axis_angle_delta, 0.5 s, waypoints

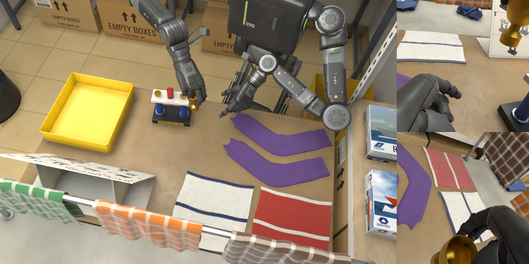R 459 -64 248, 0 0 -100, 50 86 0, 43, tips 15 16 125, 24 74 125, 6 73 126, -10 43 56, -22 42 51. L 338 -8 96, 29 -65 -70, -92 -40 0, 62, tips 15 5 125, 15 -99 125, 6 -44 74, -10 -41 66, -22 -39 60. Base. Camera 1099 304 1173, -47 -26 -84, -50 87 1

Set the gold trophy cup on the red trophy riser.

right position: -2.1 -8.7 2.9; rotation: -0.44 0.88 0.14 0.3; gripper: 2.8; thumb: 0.2 3.4 -0.9; index: -0.2 -1.7 -0.4; middle: 0.0 -1.7 -0.5; ring: 0.0 -0.1 0.1; little: 0.0 0.0 0.0
left position: 0.0 -0.1 0.0; gripper: 6.2; thumb: 0.0 0.0 0.0; index: 0.0 0.0 0.0; middle: 0.0 0.0 0.0; ring: 0.0 0.0 0.0; little: 0.0 0.0 0.0
